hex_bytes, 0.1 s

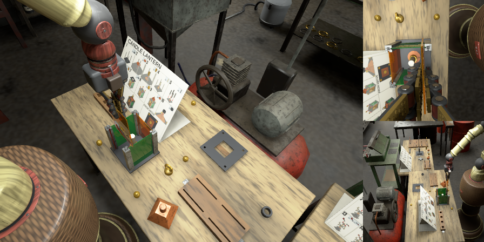R -161 522 430, 1 100 0, -75 1 -66, 2. Camera 863, 5 79 61, 100 -6 0

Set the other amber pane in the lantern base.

7B3822873801807800FFF
